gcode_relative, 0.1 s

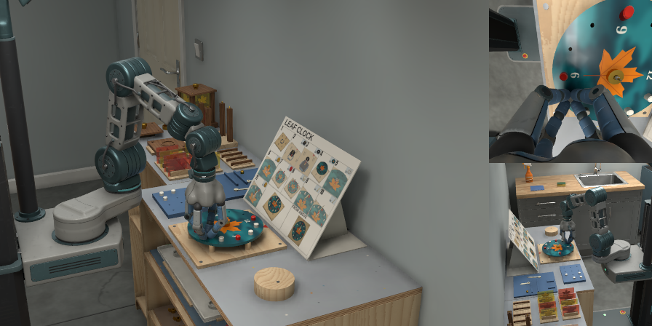R 366 -192 50, 0 0 -100, 72 -69 0, 8, tips 0 -13 158, 14 0 157, 0 14 157, -14 0 157. Base. Camera -140 -1639 871, 37 85 -38, 92 -39 0

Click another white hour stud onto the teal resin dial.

G91 G1 X0.0 Y0.0 Z1.1 A0.0 B0.0 C0.0 S0.0
